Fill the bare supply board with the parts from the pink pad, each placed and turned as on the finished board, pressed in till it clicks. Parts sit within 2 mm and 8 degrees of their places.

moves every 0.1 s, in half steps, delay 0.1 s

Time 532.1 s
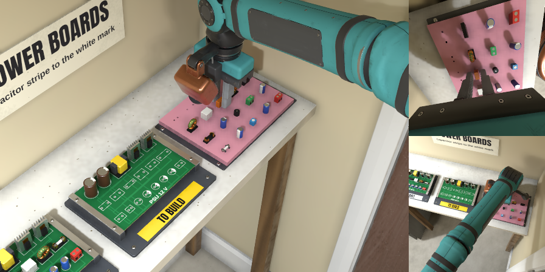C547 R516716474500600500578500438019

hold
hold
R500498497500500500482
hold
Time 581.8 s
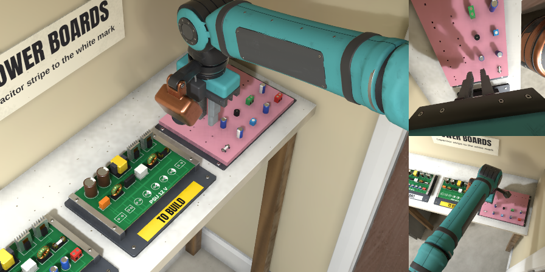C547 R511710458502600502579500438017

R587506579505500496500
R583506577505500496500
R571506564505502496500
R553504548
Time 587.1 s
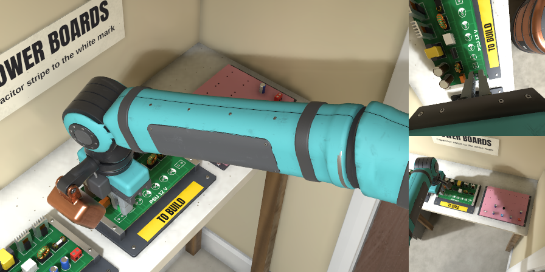C547 R474710402505600506578499438009

R500514497
R503512500
R503508500
hold
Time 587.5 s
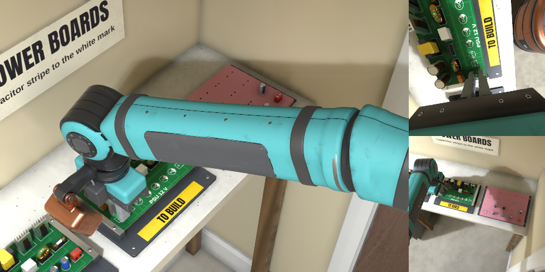C547 R473713401505600506578500438009

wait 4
R504498502
hold
hold
hold
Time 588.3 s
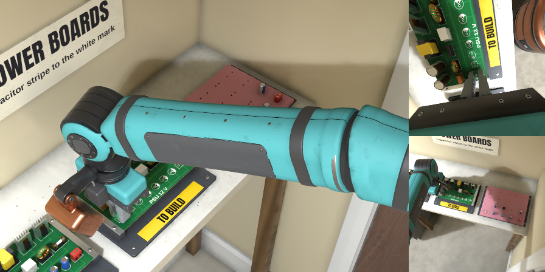C547 R473713402505600506578500438009

R503504500
R502512499
R502518499
R502516499
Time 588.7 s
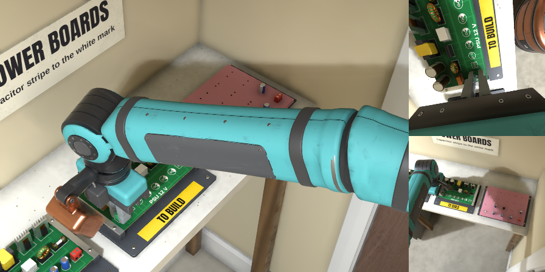C547 R473714402505600506578500438009

R502518499
R502516499
R502504499
R502492499502500499500
R502488499
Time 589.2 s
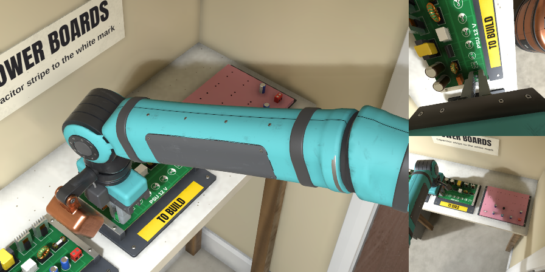C547 R473714402505600506578500438009

hold
hold
hold
hold
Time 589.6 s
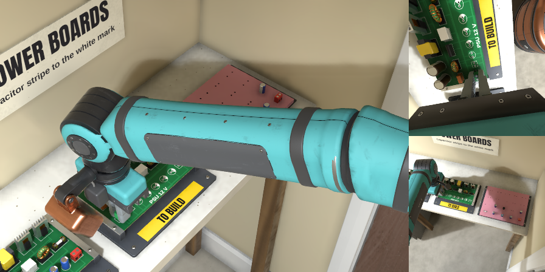C547 R473713401505600506578500438009

R502496499
R502494499
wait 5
R503506500
R503514500
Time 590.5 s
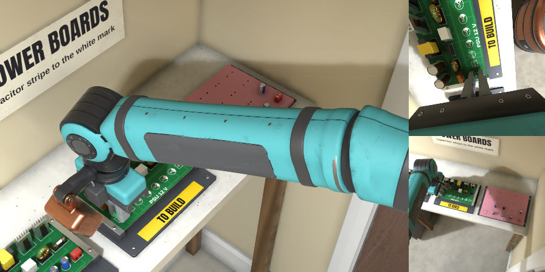C547 R473713401505600506578500438009

R503524500
R503528500
R503530500
hold
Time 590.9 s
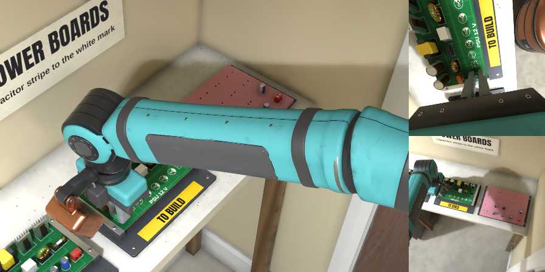C547 R473713401504600507578501438009

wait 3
R503518500
R503508500
R503500500
R503494500
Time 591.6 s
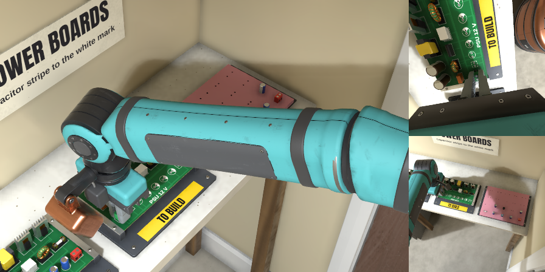C547 R473713401505600506578500438009

hold
hold
R503494498
hold
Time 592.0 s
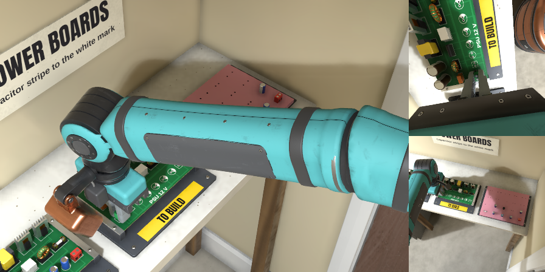C547 R473713401505600506578500438009

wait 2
R503496500
hold
R503504500
R503516500
R501526502
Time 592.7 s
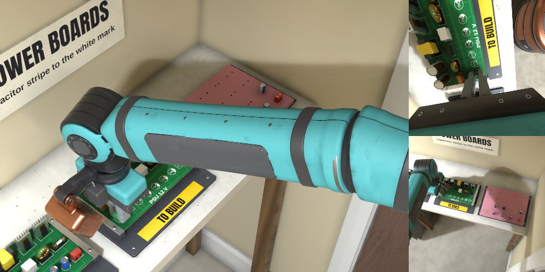C547 R473713401505600506578500438009

R501532502
R501534502
hold
hold
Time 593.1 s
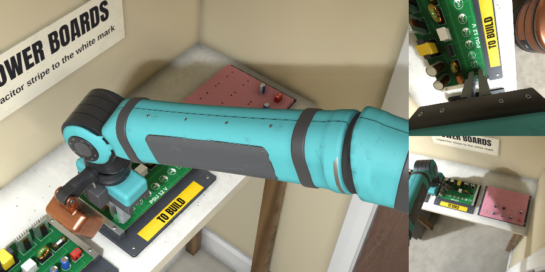C547 R473713401505600507578501438009

hold
hold
R502520499
R502510499
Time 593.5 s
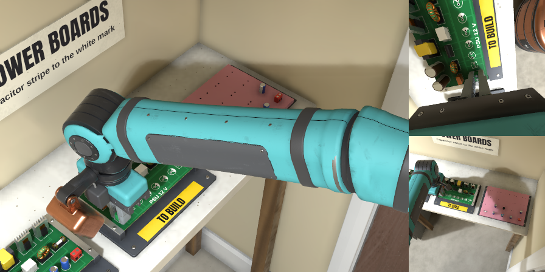C547 R473714401504600506578500438009

R502502499
R502494499
hold
R502492499
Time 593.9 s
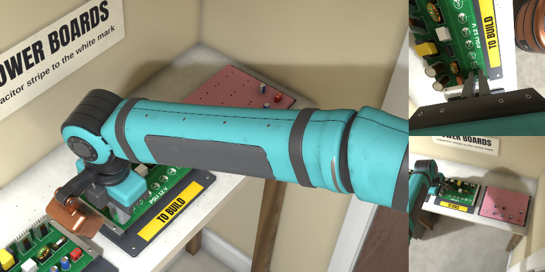C547 R473714401505600506578500438009

hold
R502494499
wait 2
R502498499
R502500499
hold
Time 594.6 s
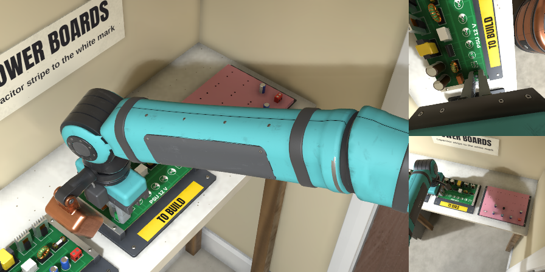C547 R473714401505600507578500438009

hold
hold
R502498499498500501510
R502498499498500501508
hold
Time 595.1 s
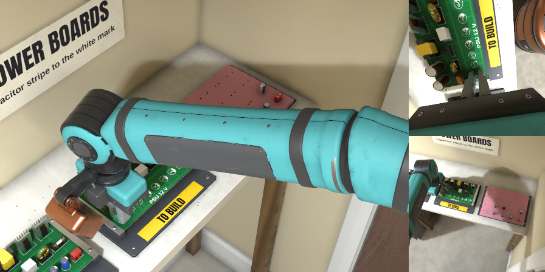C547 R473714401505600506578500438013

hold
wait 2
R503494500
R503490500
hold
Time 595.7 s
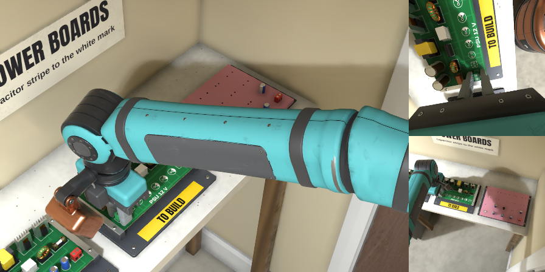C547 R473714401505600506578500438017

hold
hold
hold
R503496500500500500483
hold
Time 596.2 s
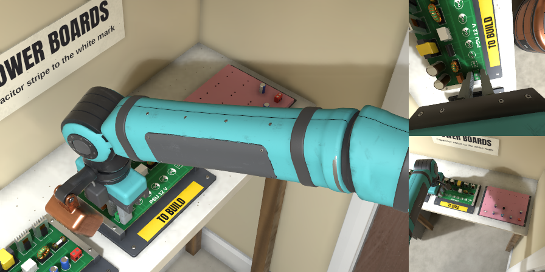C547 R473713401505600506578500438017

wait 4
R503506500
R503516500
R503526500
R503534500
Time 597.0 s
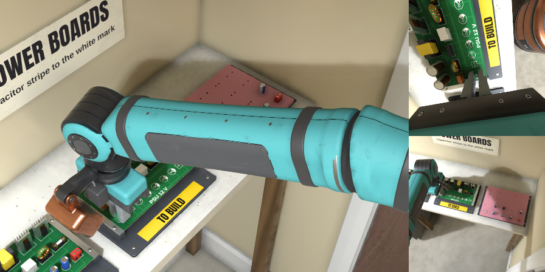C547 R473713401505600506578500438009

R503536500
hold
hold
hold
hold
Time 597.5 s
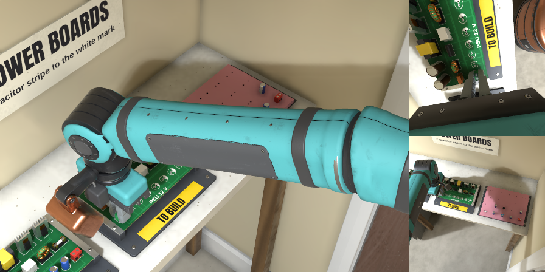C547 R473713401504600506578501438009

R503524500
R503510500
R502502499
R502494499
R502492499
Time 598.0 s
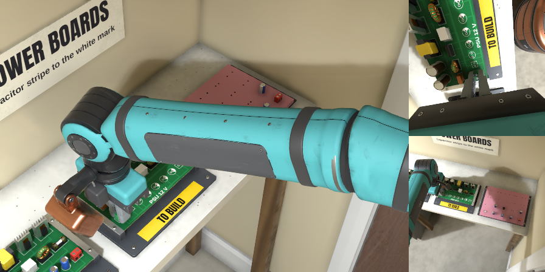C547 R473713401505600506578500438009

hold
hold
R503492500501500502510
R503492500500500500508
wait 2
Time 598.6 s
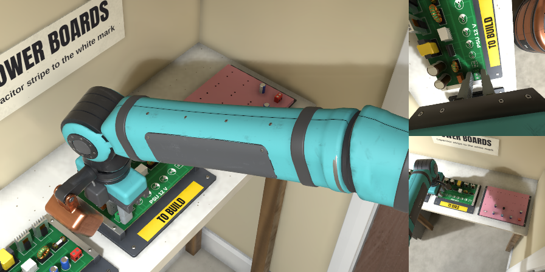C547 R473713401505600506578500438018

hold
R502490499
R504482502
R514476512
